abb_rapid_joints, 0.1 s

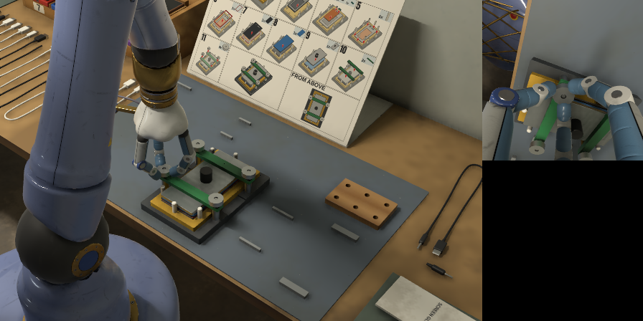R joints 6 15 32 130 -13 39 43, 366 133 65, -1 0 -100, 99 -13 0, 18, tips 0 -17 146, 17 6 145, -13 10 145. Torso joints 474. Base. Camera -268 -530 865, 60 47 -65, 63 -78 2
MoveAbsJ [5.6,15.0,32.0,129.8,-13.0,38.5,43.4], vmax, fine, tool0;
g_MoveTo 18.4;
Set_thumb [0.0,-16.9,145.6];
Set_index [17.1,5.8,145.2];
Set_middle [-13.4,9.9,145.4];
Set_torso [474.3];
Set_base [0.0,0.0,0.0];

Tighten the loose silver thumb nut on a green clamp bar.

MoveAbsJ [1.4,14.5,27.5,129.5,-11.1,38.3,62.0], vmax, fine, tool0;
g_MoveTo 2.8;
Set_thumb [0.0,2.0,135.4];
Set_index [-9.0,-2.5,129.6];
Set_middle [8.5,-3.9,130.4];
